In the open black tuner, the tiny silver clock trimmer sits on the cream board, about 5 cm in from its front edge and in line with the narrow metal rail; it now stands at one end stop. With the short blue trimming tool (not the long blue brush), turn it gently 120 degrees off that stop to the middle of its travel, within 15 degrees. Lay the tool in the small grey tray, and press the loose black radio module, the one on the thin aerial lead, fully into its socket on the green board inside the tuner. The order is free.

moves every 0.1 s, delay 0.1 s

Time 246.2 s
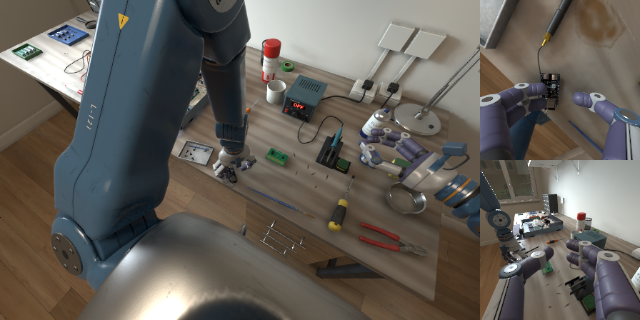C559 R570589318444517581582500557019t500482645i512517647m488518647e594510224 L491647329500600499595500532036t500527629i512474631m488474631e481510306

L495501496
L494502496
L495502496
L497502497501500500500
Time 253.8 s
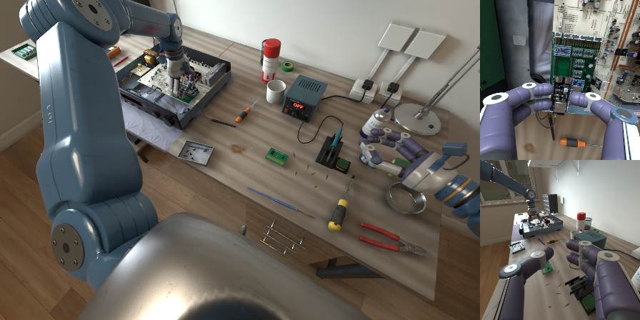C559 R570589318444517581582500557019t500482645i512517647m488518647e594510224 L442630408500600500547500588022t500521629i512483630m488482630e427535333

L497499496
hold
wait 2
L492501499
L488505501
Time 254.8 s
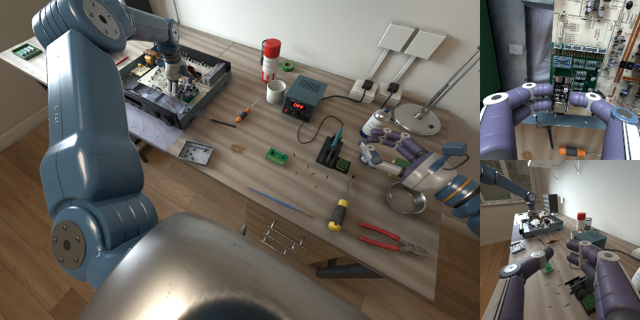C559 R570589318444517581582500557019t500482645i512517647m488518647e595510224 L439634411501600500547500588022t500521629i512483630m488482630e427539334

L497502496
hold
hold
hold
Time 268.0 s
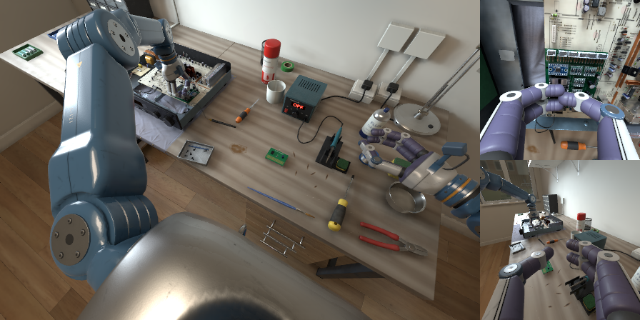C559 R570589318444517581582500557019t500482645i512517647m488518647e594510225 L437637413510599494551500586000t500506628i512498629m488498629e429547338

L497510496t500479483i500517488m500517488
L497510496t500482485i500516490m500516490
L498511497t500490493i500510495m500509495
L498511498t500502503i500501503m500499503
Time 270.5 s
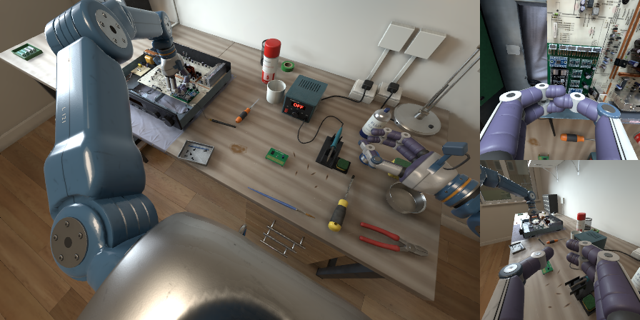C559 R570589318444517581582500557019t500482645i512517647m488518647e594509224 L439630412511599494550500586000t500502624i512498627m488499627e428543336

Lt500514504
Lt500508501
Lm500496500
hold
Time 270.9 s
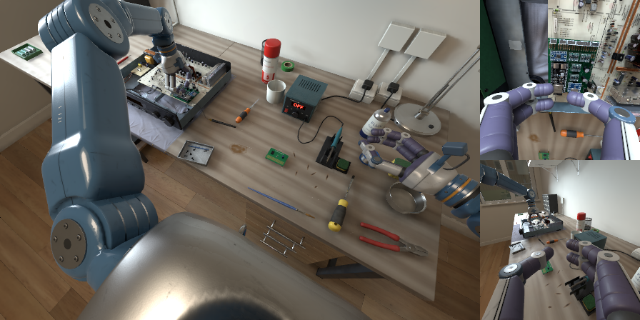C559 R570589318444517581582500557019t500482645i512517647m488518647e594510224 L440629411510599494550500586019t500519630i512483631m488483631e428541335

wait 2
Lt500503500i500496500m500497500
hold
Lm500497500
hold
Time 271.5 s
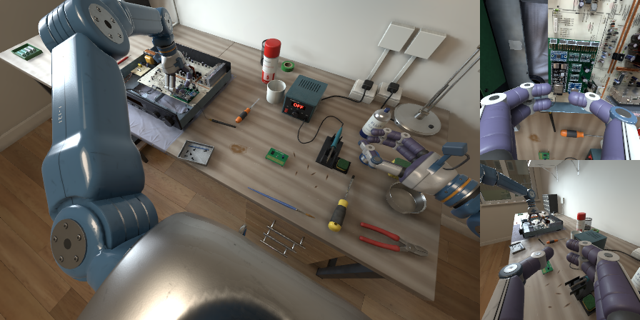C559 R570589318444517581582500557019t500482645i512517647m488518647e594510224 L440629411510599494550500586024t500521630i512480631m488480631e428541335

hold
hold
L497491495t500505500i500496500m500496500
L497482494i500495500m500495500
L496469490501500501500t500513503i500488503m500488503
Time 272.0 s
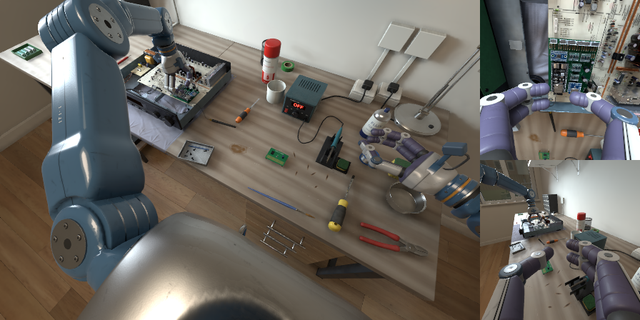C559 R570589318444517581582500557019t500482645i512517647m488518647e594510224 L440628411510599494550500586028t500523630i512478631m488478631e428540335

L496459485501501502500t500504500i500496500m500496500
L497455477502502504500t500507503i500487509m500487510
L498458470503504506500t500506504i500492506m500492506
L498460466504505507500t500513513i500490511m500490511
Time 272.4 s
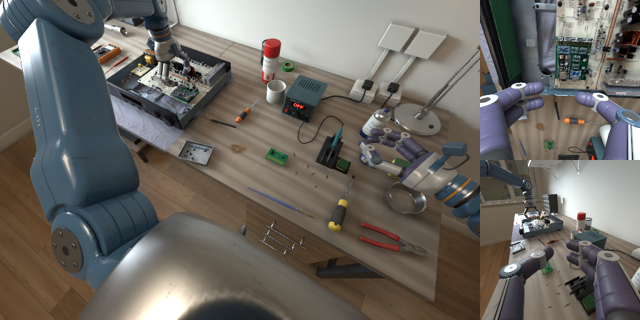C559 R570589318444517581582500557019t500482645i512517647m488518647e594510224 L440613407508600496552500585046t500531631i512468634m488468634e422531328

L498463466503505507500t500508509i500496504m500496504
L498472473502504505500t500510508i500492506m500491506
L498482481501503503500
L498492489t500504502i500495503m500495503
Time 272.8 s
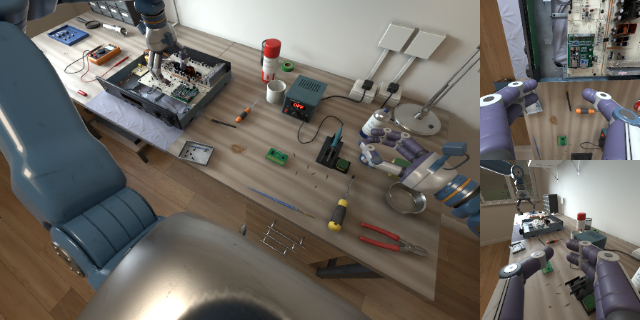C559 R570589318444517581582500557019t500482645i512517647m488518647e595510224 L440598396499600502559499581070t500544643i512457644m488457644e411521317

L497498494499500501500
Lt500501500
hold
hold
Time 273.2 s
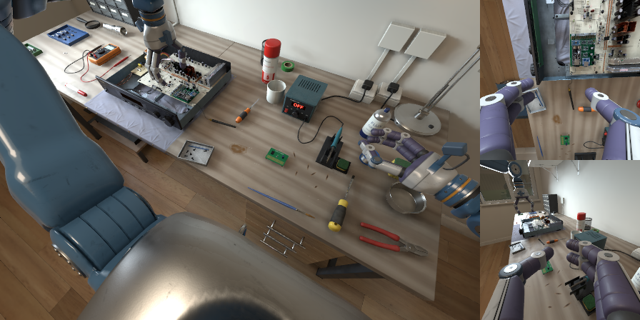C559 R570589318444517581582500557019t500482645i512517647m488518647e594510224 L440597394497600502560500580079t500548645i512452647m488452647e410520315

hold
hold
hold
hold
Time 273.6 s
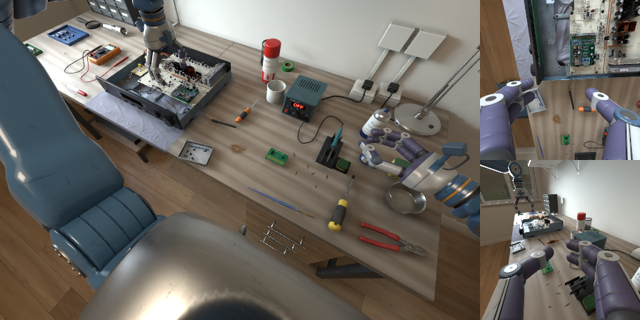C559 R570589318444517581582500557019t500482645i512517647m488518647e594510224 L440597394497600502560500580079t500549645i512452647m488452647e410520315

hold
hold
hold
hold
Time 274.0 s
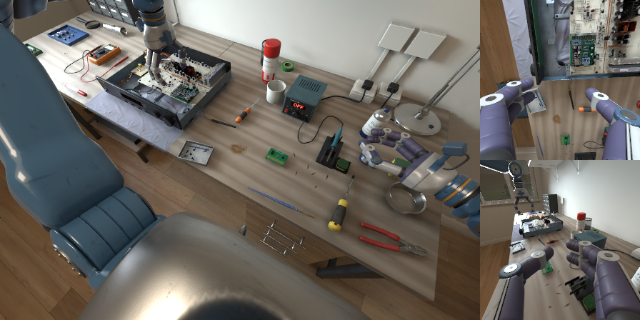C559 R570589318444517581582500557019t500482645i512517647m488518647e594510224 L440597394497600502560500580079t500549645i512452647m488452647e410520315

done
